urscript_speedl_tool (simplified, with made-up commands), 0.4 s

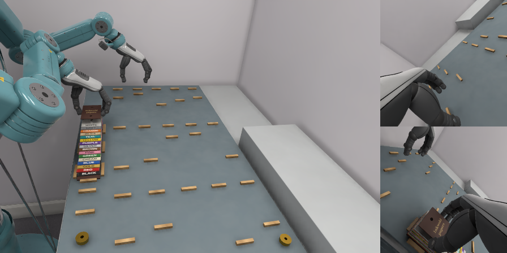R -263 423 730, 0 100 -1, 97 0 24, 52, tips 17 13 125, 22 81 126, 3 81 126. L -172 409 975, 0 100 -1, -97 0 -24, 66, tips 15 -7 124, 21 -87 126, 4 -87 125. Base. Camera 512, 5 52 85, 99 -10 0

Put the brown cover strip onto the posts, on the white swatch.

right: speedl(in_tool([0.000, 0.001, 0.012, 0.00, -0.01, -0.01]), a=5)
right: rq_move(156)
right: set_thumb([0.000, 0.000, 0.000])
right: set_index([0.000, 0.000, 0.000])
right: set_middle([0.000, 0.000, 0.000])
left: speedl(in_tool([0.000, 0.000, 0.000, 0.00, 0.00, 0.00]), a=5)
left: rq_move(81)
left: set_thumb([0.000, 0.000, 0.000])
left: set_index([0.000, 0.000, 0.000])
left: set_middle([0.000, 0.000, 0.000])
set_base([0.000, 0.000, 0.000])
